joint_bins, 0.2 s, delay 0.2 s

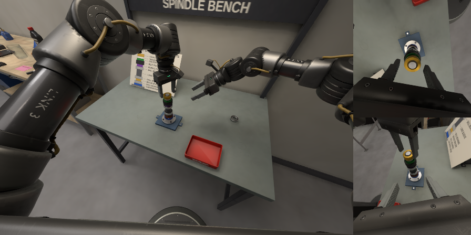R joints 99 28 -107 78 -31 33 -105, 649 -63 239, 6 76 -64, 100 -9 0, 72. L joints 115 -10 -144 53 -52 52 -163, 662 73 227, 0 0 -100, -61 79 0, 62. Torso joints 749. Camera 129 3 623, 67 3 -74, 4 -100 0

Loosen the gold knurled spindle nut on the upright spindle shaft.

128 128 128 127 128 129 128 167 126 127 127 126 128 129 129 76 128
